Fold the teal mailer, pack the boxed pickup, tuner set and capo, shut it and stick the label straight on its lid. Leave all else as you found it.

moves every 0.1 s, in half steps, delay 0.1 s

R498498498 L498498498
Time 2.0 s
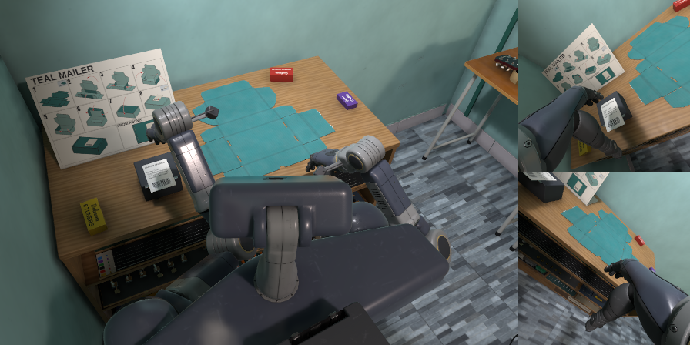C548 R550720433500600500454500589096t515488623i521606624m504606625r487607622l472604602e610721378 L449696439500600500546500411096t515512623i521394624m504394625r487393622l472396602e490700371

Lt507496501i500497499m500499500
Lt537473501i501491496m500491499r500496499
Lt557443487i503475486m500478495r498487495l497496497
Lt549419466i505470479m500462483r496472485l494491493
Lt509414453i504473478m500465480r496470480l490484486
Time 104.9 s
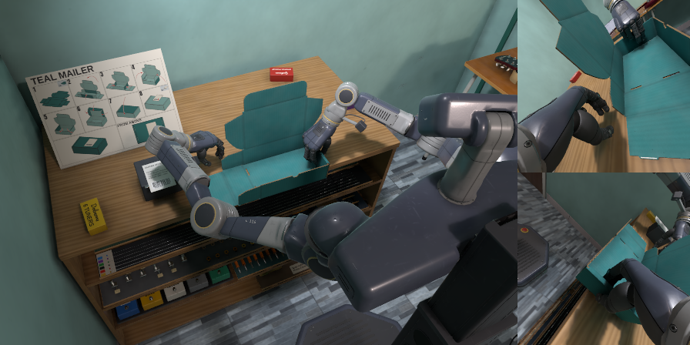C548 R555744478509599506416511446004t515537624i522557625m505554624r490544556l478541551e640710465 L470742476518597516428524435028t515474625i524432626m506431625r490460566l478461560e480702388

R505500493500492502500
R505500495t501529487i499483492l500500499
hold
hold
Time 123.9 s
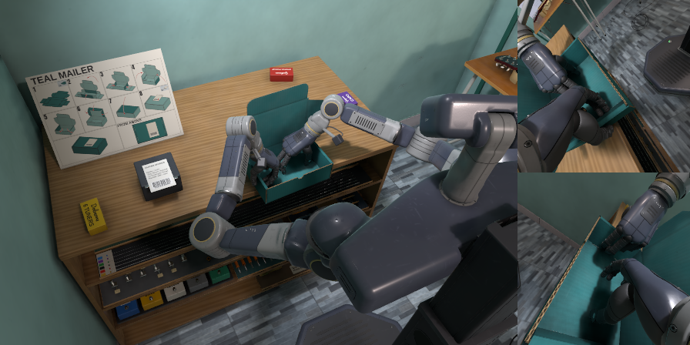C548 R536748474499600500406499465069t515505624i524588625m506590625r491541565l479539558e631713463 L508744453475596490411473462024t515472624i524433625m506433625r490460565l478461559e479708381

L494502497i500505499m500505499r500499498l501500498
Lt500495498i500506498r500499498
L494502497500502500500t500494498i499507498m500506498
L493502495503502492500r500500499l500499499
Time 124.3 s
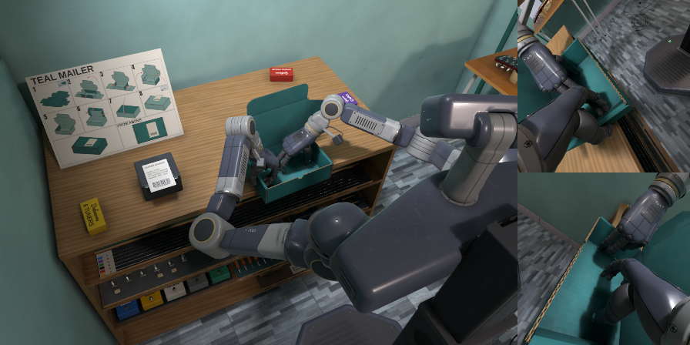C548 R536748474499600500406499465069t515505624i524588625m506590625r491541565l479539558e631713463 L507743453475596490411473463023t515471624i524432625m506432625r490459563l479461557e478708380

L491500495506502485500t500492499m500507498r500500499
L491500495507502483500t500492498i499508498l500499499e499512482
L492500497506502485500t500492498m500508497r500500499e498508484
L494500497503500490500t501492498i499510498m500508497r500500499l500500499
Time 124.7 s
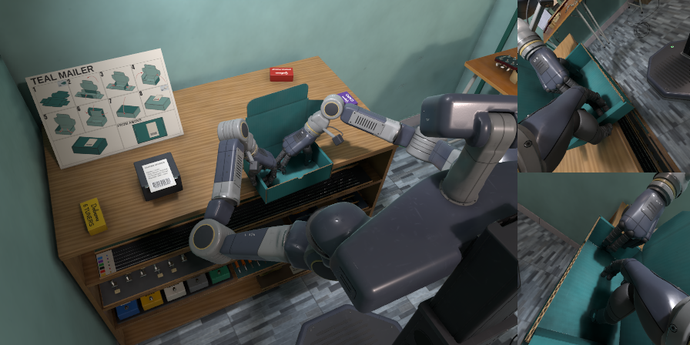C548 R536748474499600500406499465069t515505624i524588625m506590625r491541565l479539558e631713463 L507743452484599494408483463021t515469623i523432625m506433625r490459561l479460555e478711377

Lt501490497i499511497m500510496r500499498
Lt501489497i499512497l500500499
Lt501488496m500510496
Lt501487496i499511497l500500499
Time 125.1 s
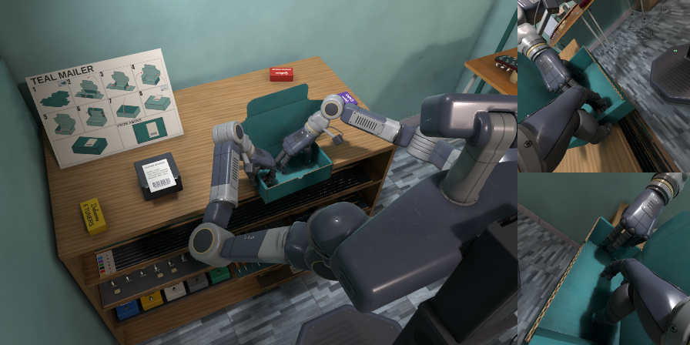C548 R536748474499600500406499465069t515505624i524588625m506590625r491541565l479539558e631713463 L507743452488599496408488463020t515468623i523433625m506434625r490458560l478460555e478712376

L498504500497500506500r499500498l500499498
L500506500494500511500t500492498i499508498m500507498
L504506501491498519500t500495499i500506499m500506499r500499498l500499498
L504504503491496523500t500497499i500505499m500504499r500499498
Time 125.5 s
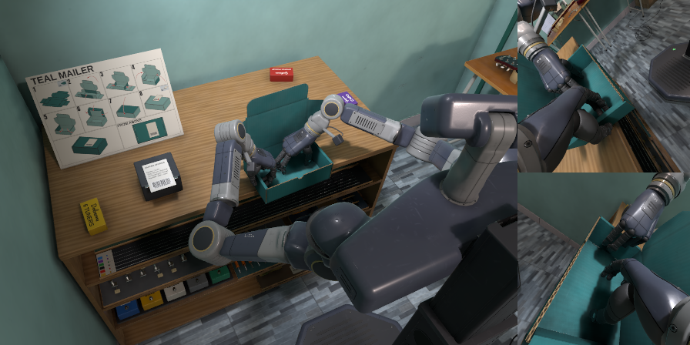C548 R536748474499600500406499465069t515505624i524588625m506590625r491541565l479539558e631713463 L507743453485599495408484464020t515469623i523433625m506434624r490458558l478459552e478711377

L502504500494498515500t500497500i500503500m500503500
Lt500497500i500501500m500501500r500500501l501500500
Lt500498500l501501502
Lm500500501r500501503l501501503
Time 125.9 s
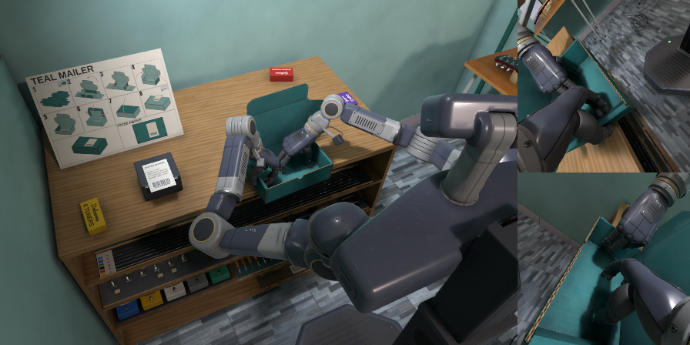C548 R536748474499600500406499465069t515505624i524588625m506590625r491541565l479539558e631713463 L508743453475596490411474463022t515472624i524435625m506435624r490457556l478458551e478708380

Lt500499500i500501500r500501503l501501503
Li499500500r500501503l500501503
Lt500497499i500501500r500501503l500501503
Lt501488496i499506498m500506497l500500501
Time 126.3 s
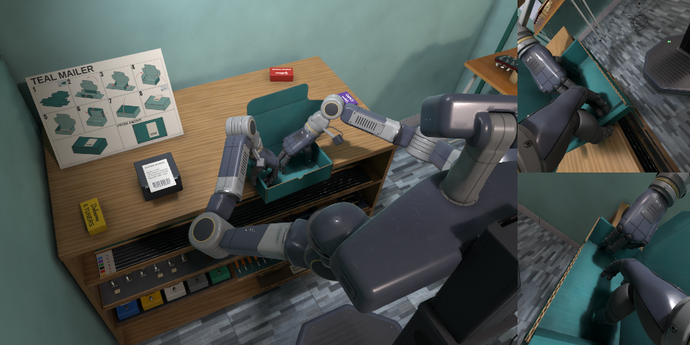C548 R536748474499600500406499465069t515505624i524588625m506590625r491541565l479539558e631713463 L508743453475596490411473463024t515473625i524434625m506434625r490459560l479460555e478708380

L496504499t502477492i499512497m500511496r500500499l500500499
L494504497t503471489i498515496m500515494r500500497l501499498
Li498514496l501499498
Li498514495r500499497l501499498
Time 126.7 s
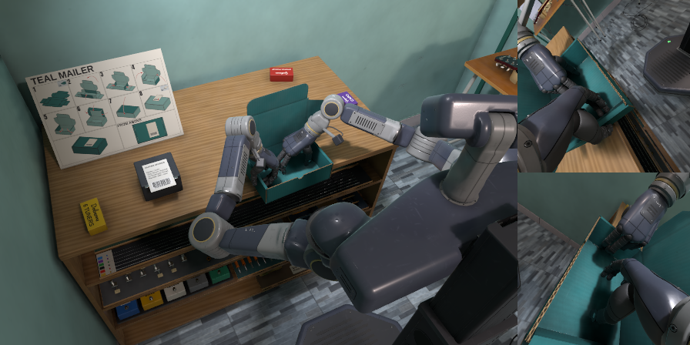C548 R536748474499600500406499465069t515505624i524588625m506590625r491541565l479539558e631713463 L508743453475596490411473463021t515470624i524435625m506434625r490459561l478460556e478708380

L496502499m499513494l500500498
L498498500503502492500t503475490i499513496m499513495r500499498l500500498
L500496500507502483500m499509497r500499498l500499498
L500496500509502479500t503478491i499510497
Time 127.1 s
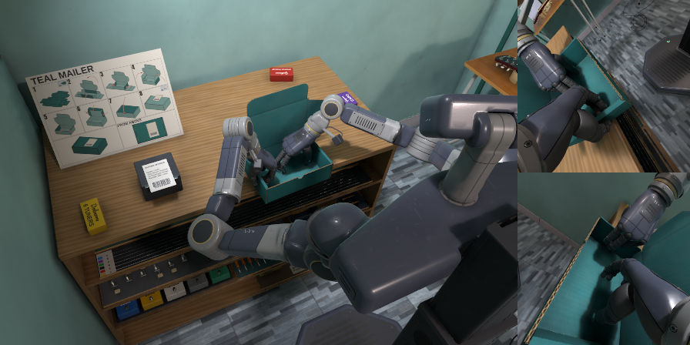C548 R536748473499600500406499465069t515504624i524587625m506589625r491541565l479539558e631713463 L506744452475596490411474463005t515463622i522442623m506442622r490458558l479459553e478709379

L500498500509502479500t503477490i498511496m499509496l500499499
L500498500507500479500t503476490i498512496m499510496r499499499
L502498500507500479500
L502500500506500487500
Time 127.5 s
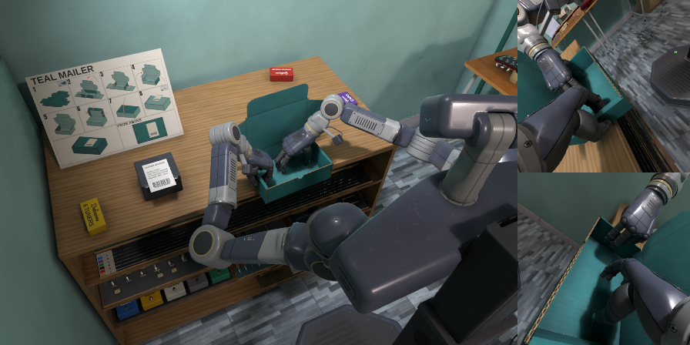C548 R536748473499600500406499465069t515504624i524587625m506589625r491541565l479539558e631713463 L506743452492600497407492463004t515462623i523442624m505444623r490457556l478458551e479713375

Lt503475489
hold
hold
L504506503495500509500t502478491i499509497m501507497
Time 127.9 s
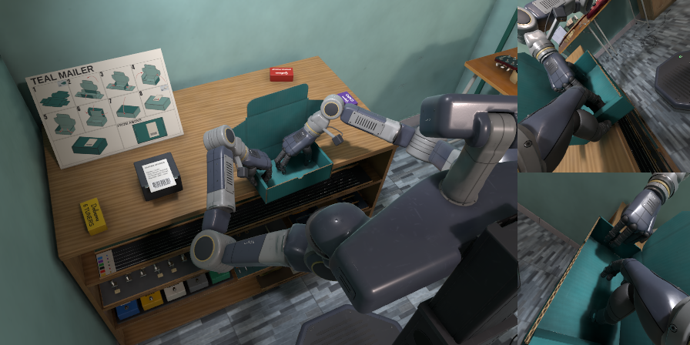C548 R536748473499600500406499465069t515504624i524587625m506589625r491541565l479539558e631713463 L506743452497600500407497463004t515463623i523443624m505444624r489456556l478458551e479715374

L506510503491500517500t501481492i499508497m501506497e494480513
L504514501494498513500t501483493i499507497m500505497
L504516501t500484494
L502518500t500485495i499506498m500504498
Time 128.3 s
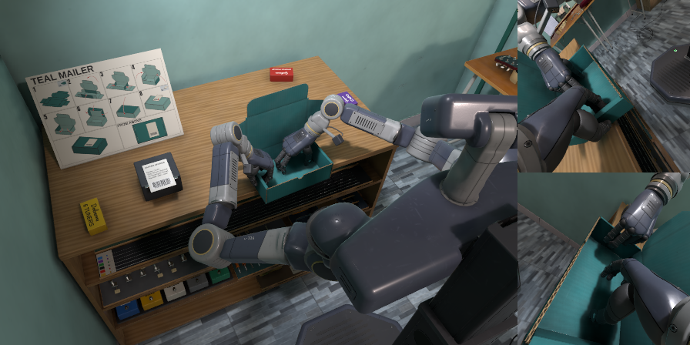C548 R536748473499600500406499465069t515505624i524588625m506590625r491541565l479539558e631713463 L506744452488599496408488463004t515463623i523443624m506444623r490457556l478458551e478712376

L502520500t500486495i499505499m500503499
hold
Lt502485495i499505498m500503499
Lt502486495
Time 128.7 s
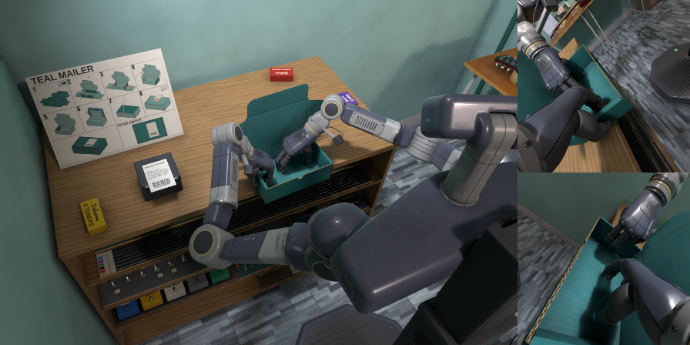C548 R536748473499600500406499465069t515505624i524588625m506590625r491541565l479539558e631713463 L506744452488599497408488463005t515464623i523443624m506444623r489456555l478458551e479712376

hold
Lt501488496i499504499m500502500
Lt501490497i500502499m500501500
L500518500t501492498i500501500m500500501
Lt500494498m500499500
L500518500t500494498i500500501m500499500
Lt500495499m500499500
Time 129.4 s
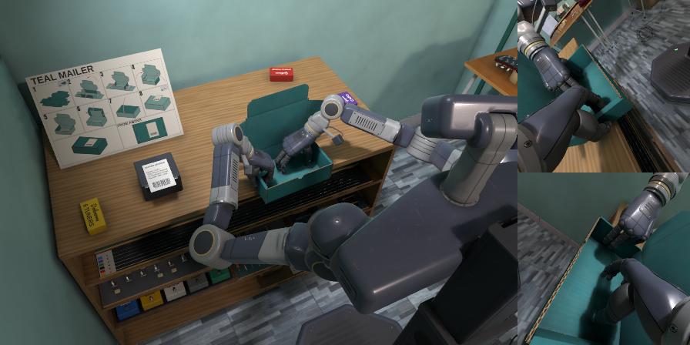C548 R536748473499600500406499465069t515505624i524588625m506590625r491541565l479539558e631713463 L506745452488599497408488463006t516465624i523443624m506444623r490457554l478458551e479712376

Lm500499501r500500503
Lt500495499l501501501
L498516498r500501504
R506516499 L498514498t500493498i500501499l501501502
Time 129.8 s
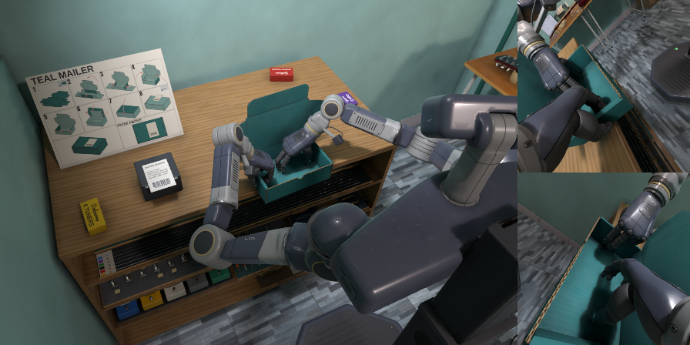C548 R536748473499600500406499465069t515505624i524588625m506590625r491541565l479539558e631713463 L506745452488599497408488463008t515466624i523443625m506443624r490457554l478458551e479713376

R508484497501498494500 L498506498496504499500t501490497i499502499m500502499r500500503l500500501
R510446497501494496500 L498498498496506501500r500500502
R508414497500494498500t500499500l500500501 L500496498t501489497i499504499m500503499l500499499
R515408494500494500500e499454518 L503498496498502500500t500491497
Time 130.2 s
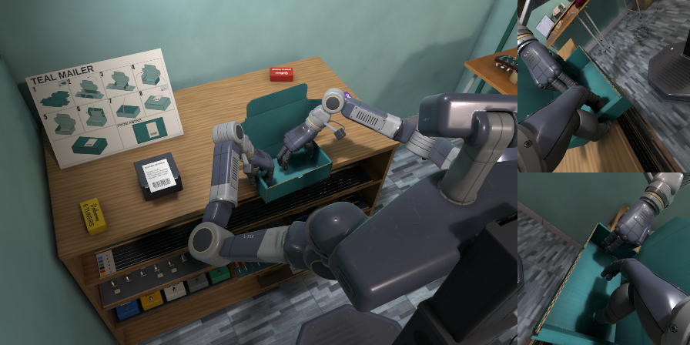C548 R537741474501600500407501463069t515505624i524589625m506589626r491541565l479539558e631711464 L506744453487599496407486466006t516464624i523442625m506443624r490457555l478459552e478712376

R531412496500502502500e522462515 Li500506498
R546426503499510504500e537474511 Lt500491497
R534456503499508504500e526492504
Re506498501
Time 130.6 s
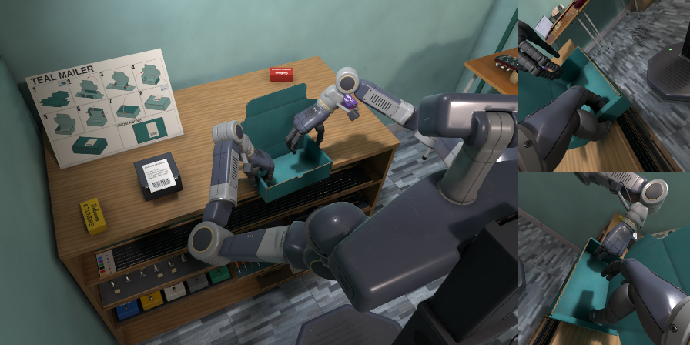C548 R544723474499600501406499466069t515505624i524589625m506589626r491541565l479539559e636703467 L506744452487599496407486467006t516464624i524442625m506444624r490457555l478458551e478711377

hold
hold
hold
hold
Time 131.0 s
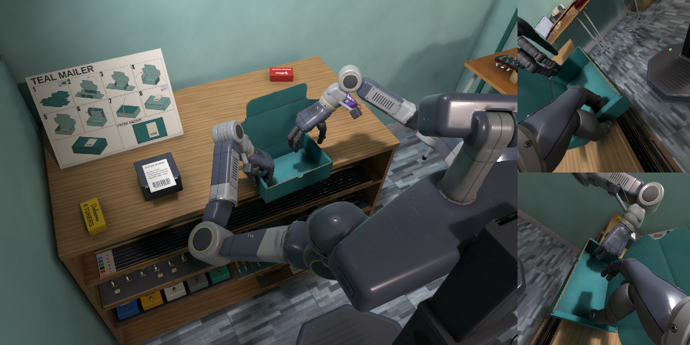C548 R544723474499600500406499466069t515505624i524589625m506589626r491541565l479539559e637703467 L506744452487599496407486467006t516464624i524442625m506444624r490457555l478458551e478711377

R503500496 L502500498
hold
R502500498500502500500 L503500496
hold
R502500498500500500500 L502500498
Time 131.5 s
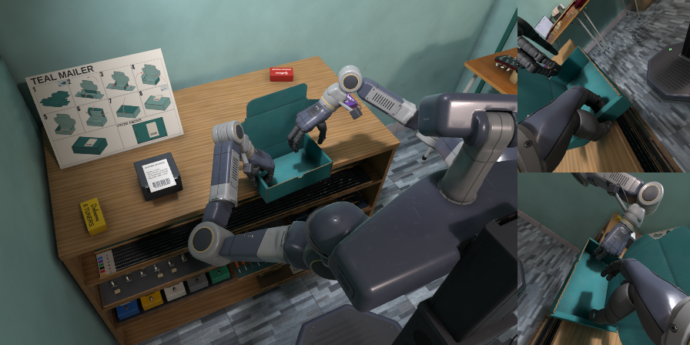C548 R545723474499600500406499467069t515505624i524589625m506589626r491541565l479539559e637703467 L506744452487599496407486467006t516464624i524442625m506444624r490457555l478458551e478712376

hold
R522486501500506502500 L504500513
R554464506499518506500 L507500535500502500500
R577448509497526510500 L511498552500504500500
R585444510496528512500 L512498556500506500500
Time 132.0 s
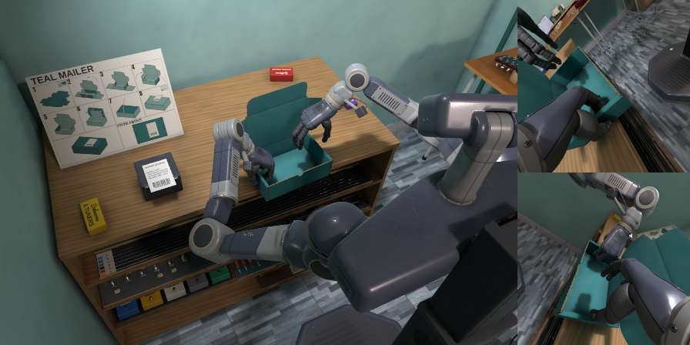C548 R548721474498600500405498470069t515505624i524589625m506589626r491541565l479539559e642703467 L506744454487599496407486467006t516464624i524442625m506444624r490457555l478458551e479711380

R566458507497522508500 L510500556500506500500
R530482502e527496496 L508500554500504500500i499506498m500501500
R505496497500502500500 L506500553500504500500
R498500498 L506500555500506500500
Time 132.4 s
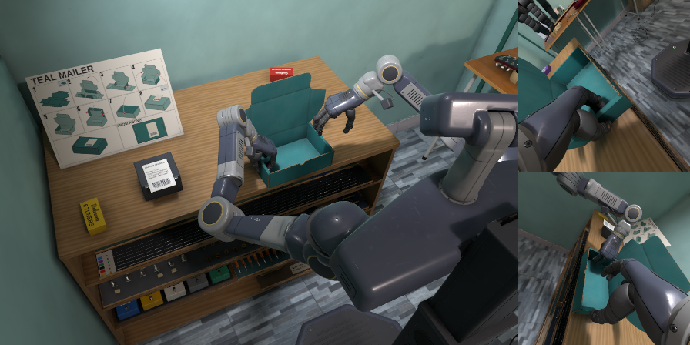C548 R563711476491600499401491488069t515505624i524589625m506589626r491541565l479539559e654705465 L509744468487599496405486471006t516464624i524442625m506444624r490457555l478458551e484706392

L508500542
L506498517
hold
hold
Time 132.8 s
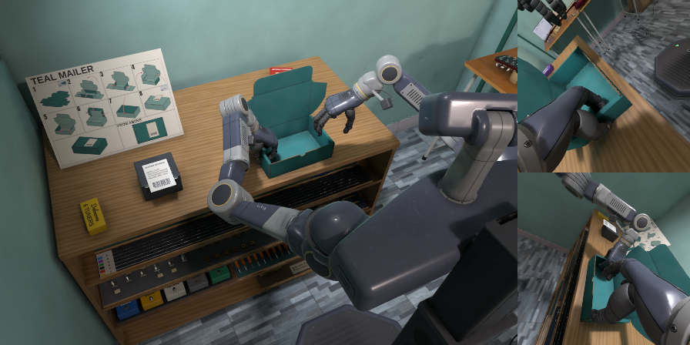C548 R563711476491600499401491488069t515505624i524589625m506589626r491541565l479539559e654704465 L510744477487599496405486474006t516464624i524442625m506444624r490457555l478458551e488702401

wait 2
Lt499493498i499505498m500501500
Lt500498499i500502499m500501500
Lt500501500i500499500m500499500
Lt500502500i500498500m500498500
Lt500503500i500496500m500496500
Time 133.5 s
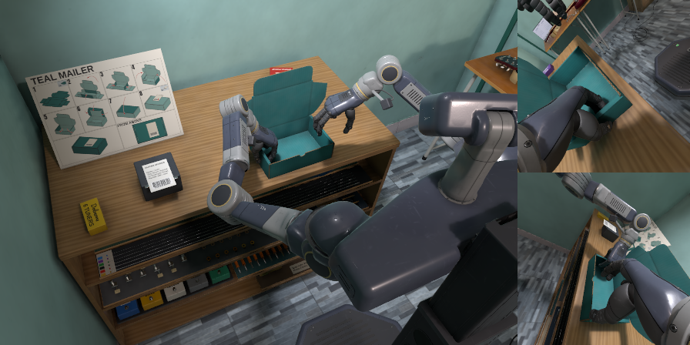C548 R563711476491600499401491488069t515505624i524589625m506589626r491541565l479539559e654704465 L510744477486599496405486473008t516465624i524442625m507444624r490457556l478458551e488702401

Lt500504500i500496500m500495500
Lt499512500i500488500m500487500r500501502l501502502
Lt499519501i500481501m500481501r500502506l500501503
Lt499519500i500481500m500480501r500501505l501502505
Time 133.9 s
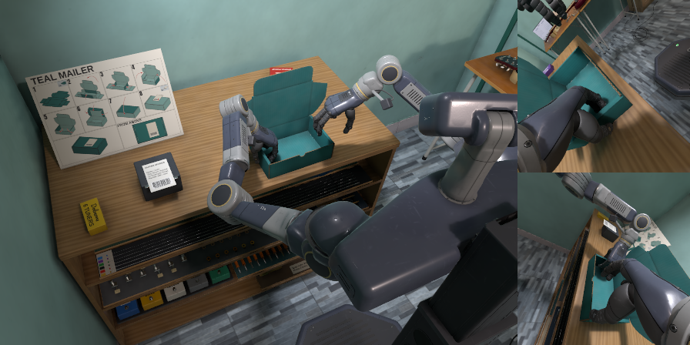C548 R563711476491600499401491488069t515505624i524589625m506589626r491541565l479539559e654704465 L510744477487599496405486474021t516471624i524435625m507436624r490457556l478459551e488702401

Lr500501505l501501503
L500504498500500500500r500503507l501502503
Lm500498500r500503507l501501503
Lr500501508
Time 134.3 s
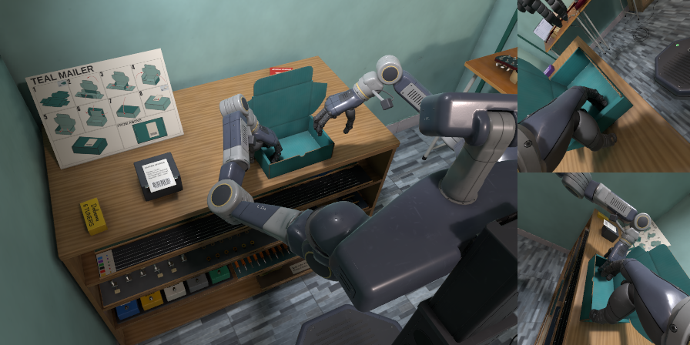C548 R563711476491600499401491488069t515505624i524589625m506589626r491541565l479539559e654704465 L510744477487599496405486474057t515489624i524417625m507417625r490459560l478461556e488702401

Lr500499504
Ll500500501
L500492498r500499499
L500488498
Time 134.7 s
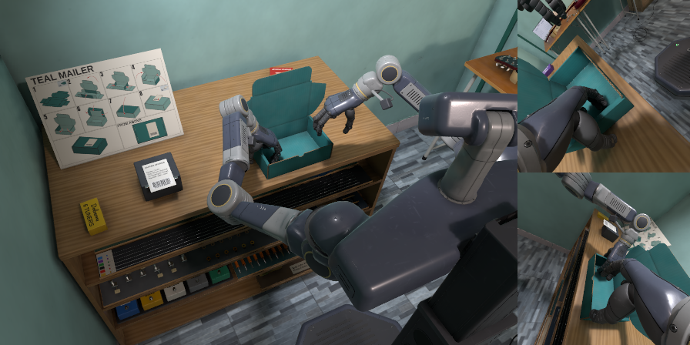C548 R562711476491600499401491488069t515505624i524589625m506589626r491541565l479539559e654704465 L510745477487599496405486474059t515490624i524416625m507416625r490461568l479461559e488702401

L502484498e497486504
L502482498r500500499
L500478498
L501474496500498498500
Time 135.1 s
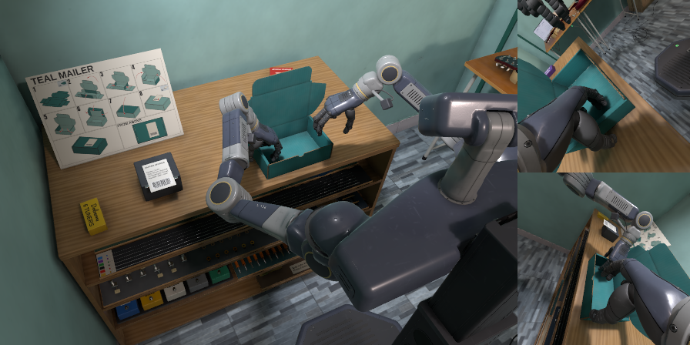C548 R563711476491600499401491488069t515505624i524589625m506589626r491541565l479539559e654704465 L510742477486599496405486474059t515490624i524416625m507416625r490460567l479462559e488700401

L499464496503492490500
L497456495507484483500
L497452493507482479500
L499456494507482481500
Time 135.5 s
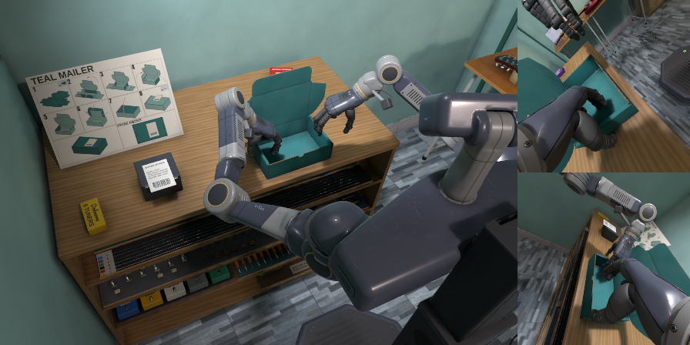C548 R563711476491600499401491488069t515505624i524589625m506589626r491541565l479539559e654704465 L510734477494600498406493467059t515490624i524416625m507416625r490460567l479462559e486700399

L501474496504488488500
L500492498
hold
hold
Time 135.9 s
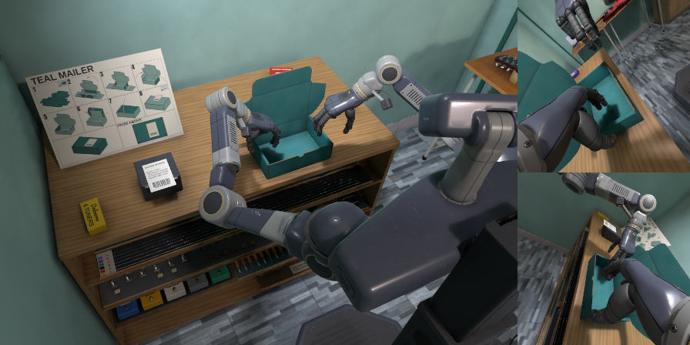C548 R563711476491600499401491488069t515505624i524589625m506589626r491541565l479539559e654704465 L510728477503600501409503459059t515490624i524416625m507416625r490460567l479462559e484701396

R521502521496516499500t500496500i500503500m500503500 L492486458502490500500e476510458
R540508542492532499500t500494500i500506500m500506499 L480472416502480498500e457524417
R548508547492536501500 L476466400502476498500e461528405
R547508549492536501500m500503500 L478466402500474498500e471524409
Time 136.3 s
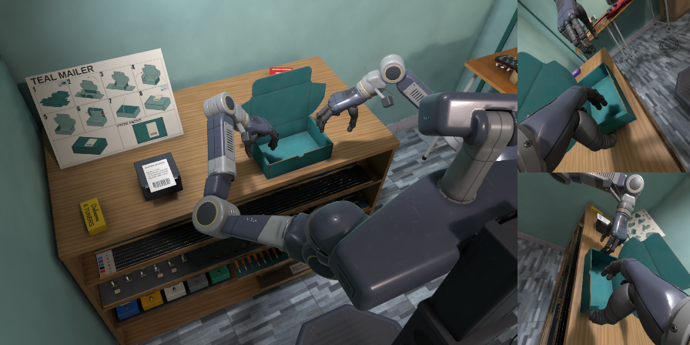C548 R567712481491600497400491500076t515501624i524592625m506592625r491541565l479539559e658705464 L507725468503600502412504452059t515490624i524416625m507416625r490460567l479462559e479704386

R549510552492536499500 L478468404500474498500e478520412
R549510552492536499500 L478470404500476498500
R547510549492536499500 L476468403500476498500
R547510549492536499500 L476468403498474498500
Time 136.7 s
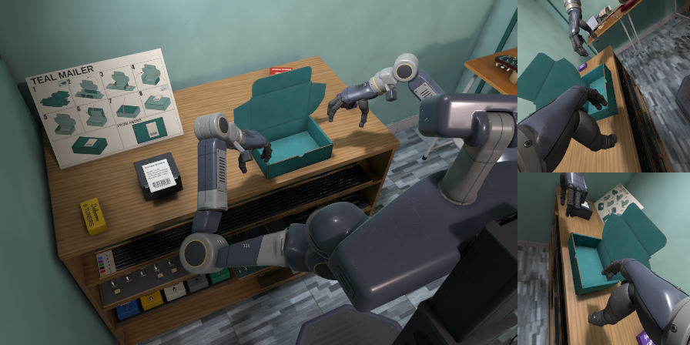C548 R577714493490599493404492528081t515499624i524595625m506595625r491541565l479539559e665707461 L502718447503600505423506436059t515490624i524416625m507416625r490460567l479462559e474709366

R547508551492536499500 L478468404498474498500e502508419
R547508551494536501500 L478468404500476498500e506506418
R547510549494536501500 L476468403500476498500e511506421
R548510547493536503500 L478468404500476498500e513494411
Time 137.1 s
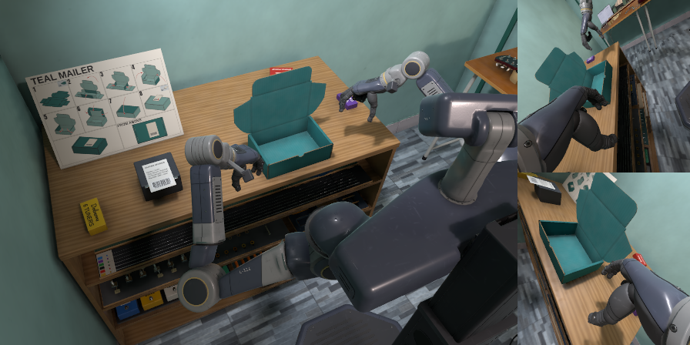C548 R587716504488599490416495554081t515499624i524595625m506595625r491541565l479539559e670708458 L497711426504600506437507423059t515490624i524416625m507416625r490460567l479462559e475712347

R547510549493536505500 L478470404500476498500e516482403
R549510550495536505500 L478468404498476498500e523488412
R549510550495536505500 L478468404498476498500e529494425
R548510547495536505500 L478472412500478500500
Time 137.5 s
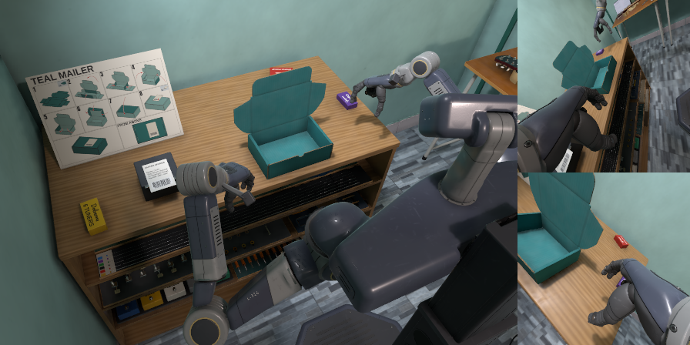C548 R597719516481598489434496575081t515499624i524595625m506595625r491541565l479539559e673709456 L492705405504600508453509412059t515490624i524416625m507416625r490460567l479462559e480710327

R548510547495536505500e511496495 L488482446500486500500
R547508549495536505500 L497492481
R547510551495536505500
R547510549493536505500 L500500500
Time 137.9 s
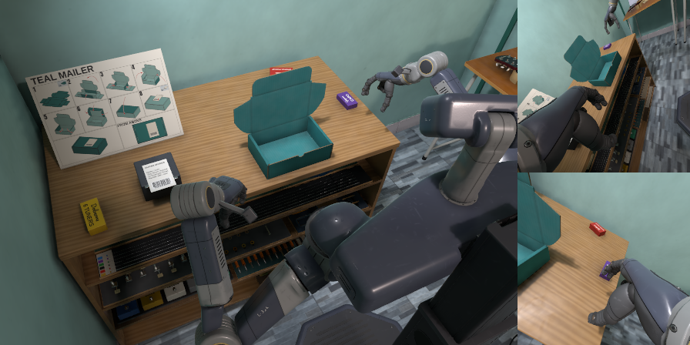C548 R608721527474596491458498591081t515499624i524595625m506595625r491541565l479539559e676709455 L489700393503600509463509408059t515490624i524416625m507416625r490460567l479462559e484710318

R548508547495536505500
R548508545497536506500
R548510545499536506500
R548510547499536508500e502496502
